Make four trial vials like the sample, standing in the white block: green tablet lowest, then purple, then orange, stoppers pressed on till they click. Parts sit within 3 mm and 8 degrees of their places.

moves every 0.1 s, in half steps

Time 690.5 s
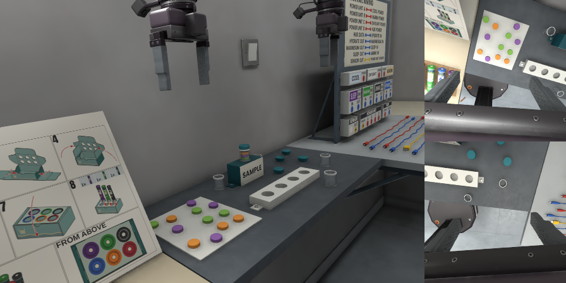C513 R582503465500600500554500584110e637418415 L487505392500600500554500584110e492427317

R502498496 L502498496
B501497498
B503489493
B506479487
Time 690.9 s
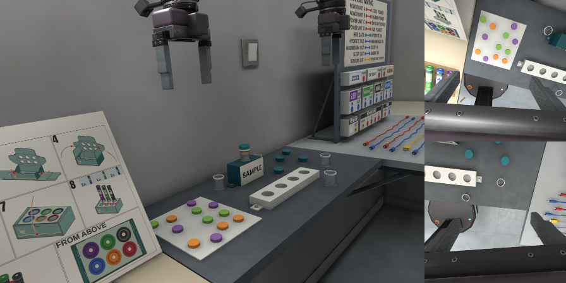C513 R584502466501600500555500583110e639418416 L487505394500600500555500584110e493427320

B509469481
B511461475
B512456471
B512452470
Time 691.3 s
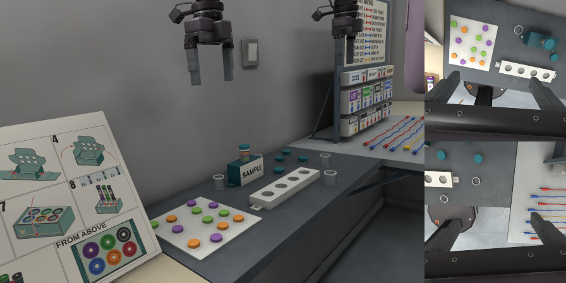C513 R604503486501600499562500578110e651418429 L502505422500600500562500579110e500427343

B512451469
B512453470
B511458473
B510463477
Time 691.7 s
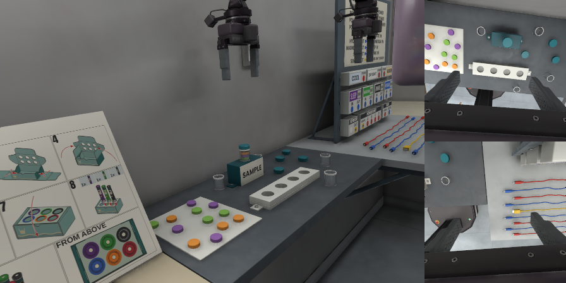C513 R624503501500600499568500573110e669418442 L518505446500600500568500573110e510427371

B508471481
B505480487
B503491494
hold
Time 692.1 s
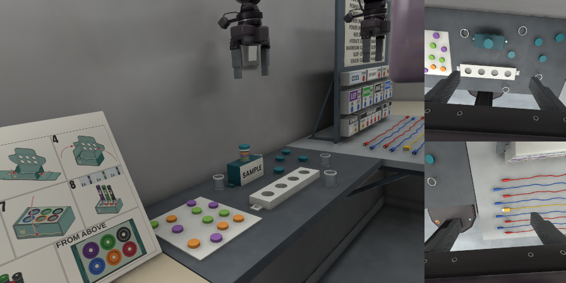C513 R635503509500600499571500570110e678418448 L526505458500600500571500570110e515427383

hold
hold
hold
hold
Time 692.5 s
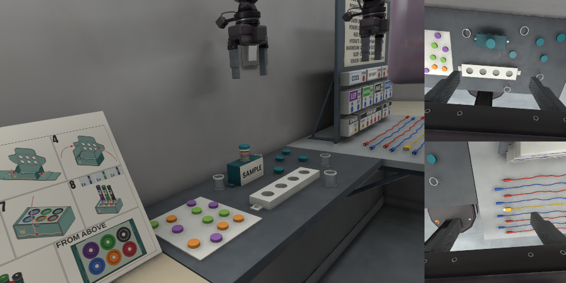C513 R634502508501600500571500570110e677418448 L525505457500600500571500571110e515427383

hold
hold
hold
hold
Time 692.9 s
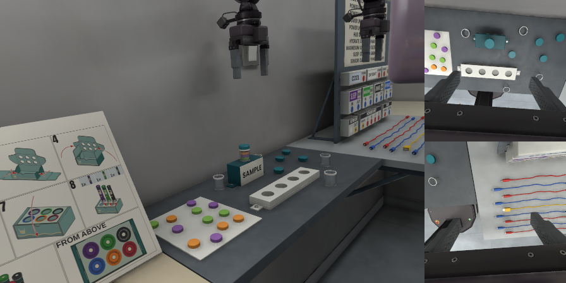C513 R634503508500600500571500570110e677418448 L526505458500600500571500570110e515427383

R500498496
R504502497
R509512496499504502500
R513524491497508501500
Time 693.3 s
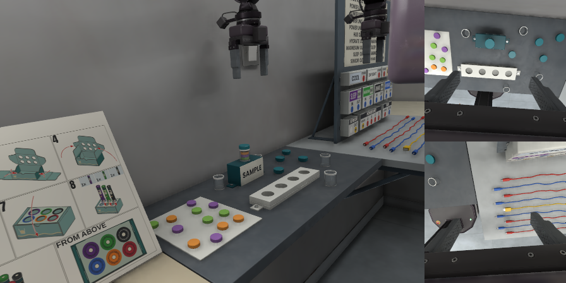C513 R636505508500600499573501569110e678419448 L526505458500600500571500571110e515427383

R517540484496510503500e521534513
R516558477496514503500e531550513
R513574470494516504500e531560518
R504586462492514503500e529572523
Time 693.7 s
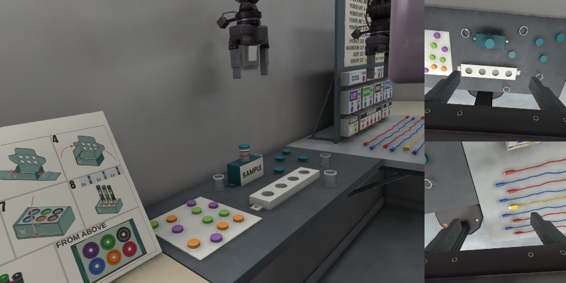C513 R639519503497600495580506560110e685429449 L526505458500600500571500570110e515427383

R488594452490512502500e524582528
R469600442490508502500e518592531
R450598435490502502500e506596537
R434590431491496500500e492594543
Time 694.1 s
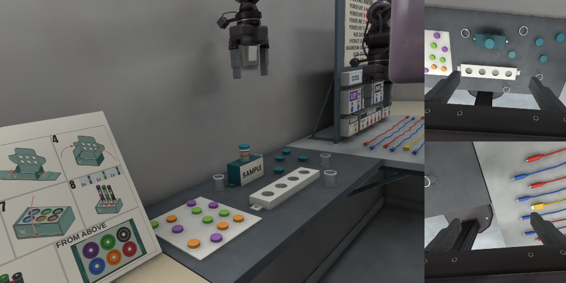C513 R632539492495599488582511556110e689448455 L526505458500600500571500570110e515427383

R422580428496492500500e477594547
R414568426498488499500e463586547
R411552431503482499500e453572550
R419540433507480499500e444560546
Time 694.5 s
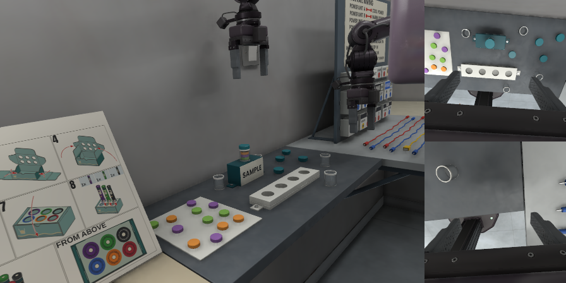C513 R611556476498599486575511565110e682466466 L525505458500600500571500571110e515427383

R428524444512480499500e441542542
R436516453512480499500e438532538
R447508462512480499500e445520533
R460506469511484501500e450512524
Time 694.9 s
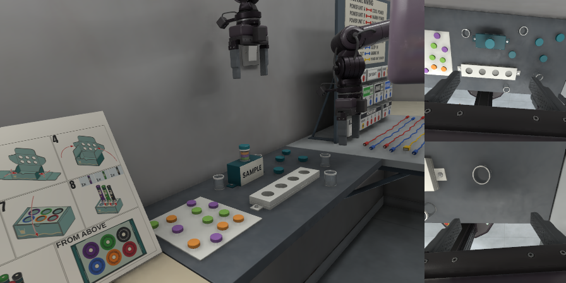C513 R597560466500600495564503577110e669473474 L525505458500600500571500571110e515427383

R470502479511488501500e462504519
R481500484508490502500
R491498491
hold
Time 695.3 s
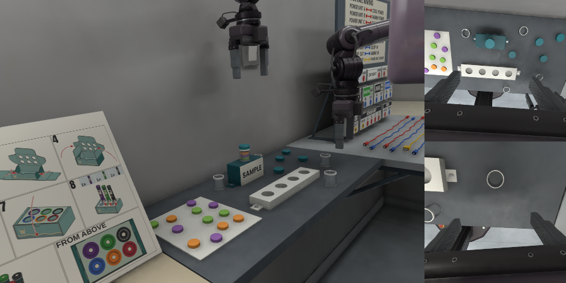C513 R594560464500600500560500580110e663474477 L525505458500600500571500571110e515427383

hold
hold
R499498497501500498500
L498500495
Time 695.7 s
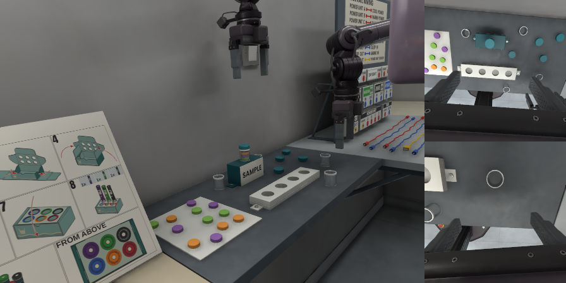C513 R594560464500600500560500580110e663474477 L526505458500600500571500570110e515427383

L490508493
L476526486500502500500
L454548475500506500500
L437570464502508501500e442542478
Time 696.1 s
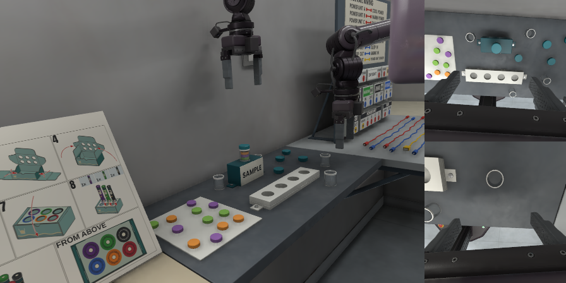C513 R594560464500600500560500580110e663474477 L518513454500600500573500568110e510429381

L426590452503508499500e428558469
L426606438501508498500e427566459
L432614426500508500500e432568453
L444616416500508500500e436572444
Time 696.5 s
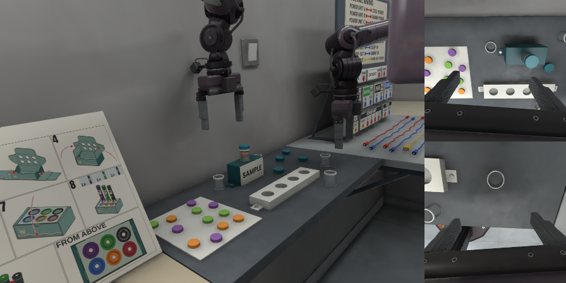C513 R593560464500600500560500580110e663474477 L502538440500600500577500564110e494443372

L456608413500506500500e446568442
L470594418500504500500e460560446
L480576428499504502500e471550454
L487554445e480534463
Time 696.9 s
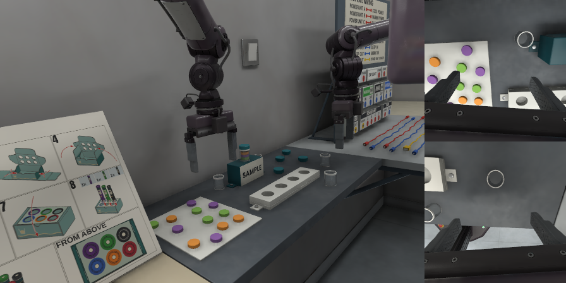C513 R594560464500600500560500580110e663474477 L495558424500600500579500561110e484456359

L494528468e490518479
L500510487
hold
hold
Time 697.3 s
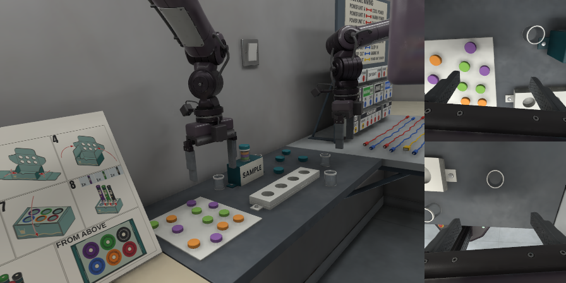C513 R594560464500600500560500580110e663474477 L495560421500600500579500561110e482459356

L499498497
hold
hold
hold
L500496496
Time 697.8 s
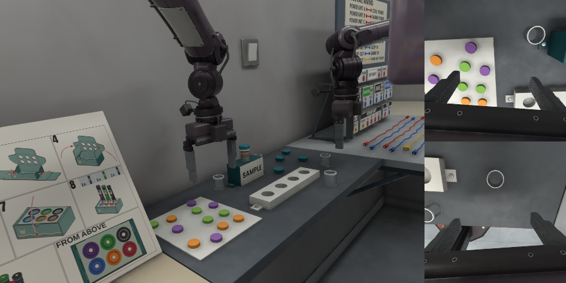C513 R594560464500600500560500580110e663474477 L495560421500600499579500561110e482459356

hold
hold
hold
R487496509500500500460e485494508
R470496523500500500460e466490514
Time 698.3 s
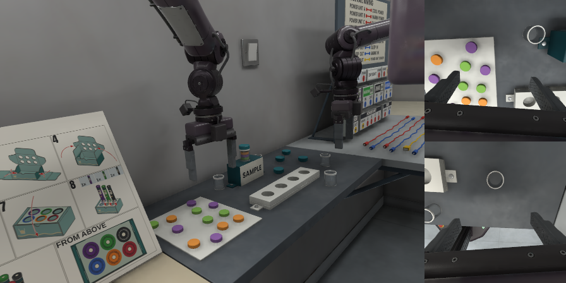C513 R593560464500600500560500580110e662474478 L495560421500600500579500561110e482458356

R458512535500500500460e453496517
R452530538e449504517
R463536529502500501460e456508512
R481532515503500499460
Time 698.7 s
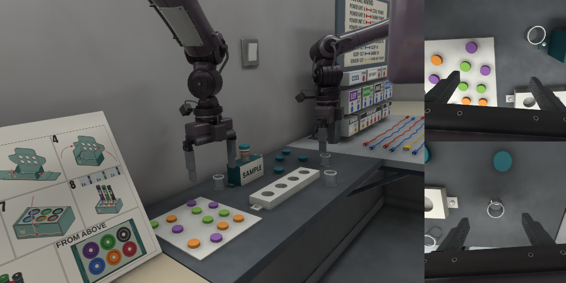C513 R583566473500600500560500580076e652474481 L495560421500600499579500561110e482458356

R496518504502500501464
L502498496
hold
hold
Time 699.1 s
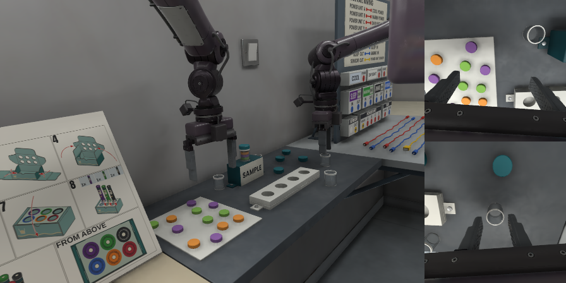C513 R583568474500600500560500580040e651475481 L495560421500600500579500561110e482458356

hold
hold
R500498496
hold
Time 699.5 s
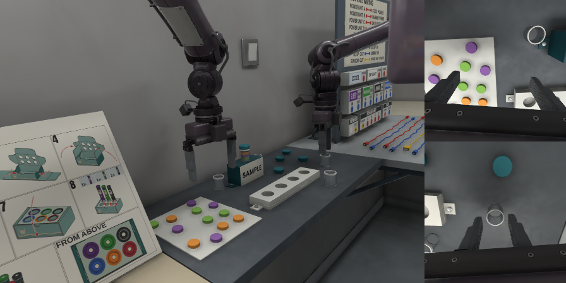C513 R582568474500600500560500580040e651475481 L495560421500600499579500561110e482458356

hold
hold
R501522498
R501542498
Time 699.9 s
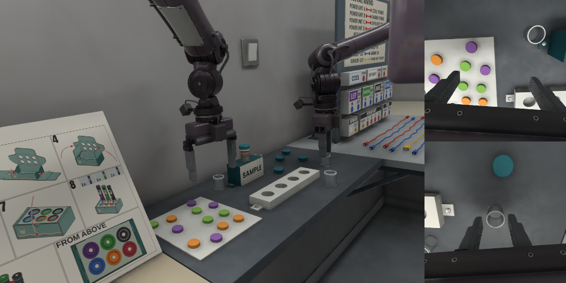C513 R583572474500600500560500580040e651476481 L495560421500600500579500561110e482458356

R501532498498500499500
R500514500
hold
L502498496503502499500
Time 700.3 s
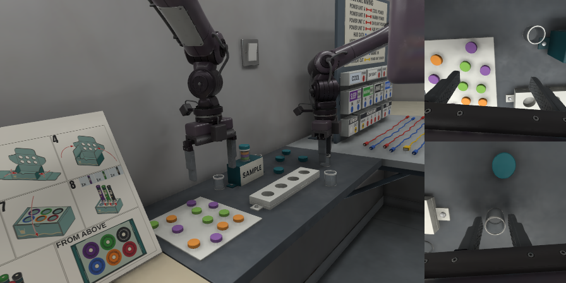C513 R583575474501600499560500580040e650478481 L495560421500600499579500561110e482458356

R500498496502500501486
L499498497500500500500
R501498498
hold
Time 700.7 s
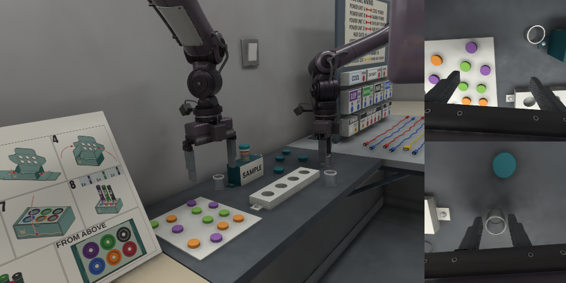C513 R583575474500600500560500580037e650478481 L495560421500600500580500560110e482458355

hold
hold
R498496495 L498500495500500500460
R487480482500500500496 L486504479500500500460
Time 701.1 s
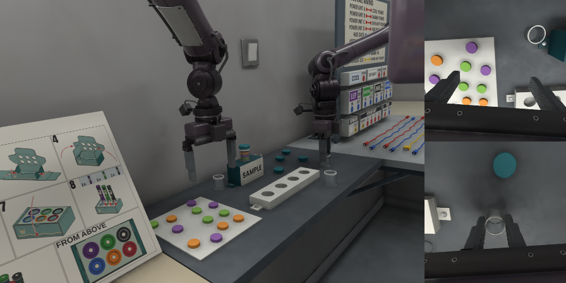C513 R582574473500600500560500580029e650478481 L494560420500600500580500560110e482458355

R471464468 L471514463500500500460
R451464446500498500500e441494511 L458536450502500501460
R435470429e411480513 L453556445502500501460
R428476424e394468510 L463556457500500500460
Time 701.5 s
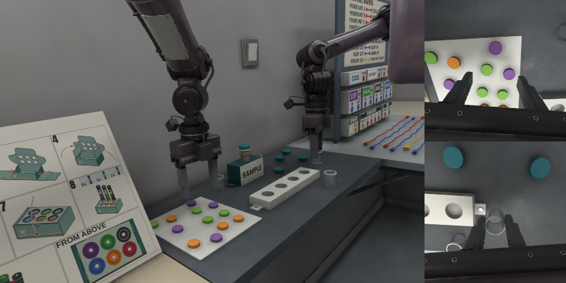C513 R570567461500600500559500581029e638475483 L485569410500600500580500560066e479462347

R430482425500498500500e388468500 L479544474500500500461
R432488426 L495524488
R433488424498498499500e395492481
R431490423e392488471
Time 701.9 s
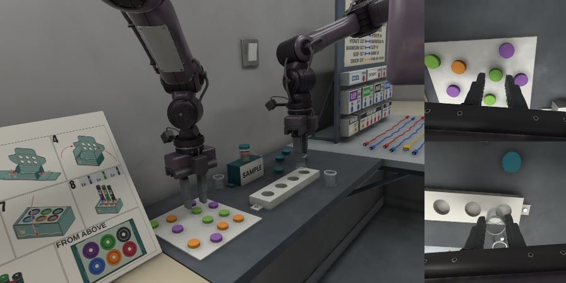C513 R554564445501600500558500581029e614471482 L483574409500600500580500560031e479465345

R430492425500498500500e401492466
R431496423499498502500 L501500498
R430498425499498502500
R428502424
